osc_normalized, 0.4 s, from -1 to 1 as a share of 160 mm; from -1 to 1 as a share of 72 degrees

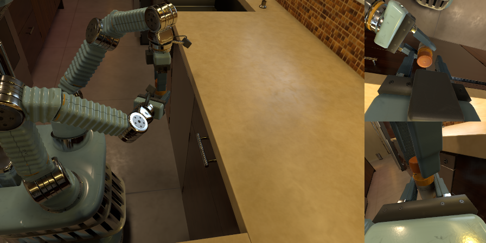R 442 1 847, 47 87 -14, 88 -48 0, 42. L 439 -1 900, 0 0 -100, -4 100 0, 56. Camera 345 -772 1441, 17 71 -68, 98 -17 7

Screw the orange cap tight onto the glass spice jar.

[0.006, -0.015, 0.014, 0.000, 0.000, 0.000, 0.30, 0.001, 0.026, 0.123, -0.004, -0.005, 0.001, -0.50]
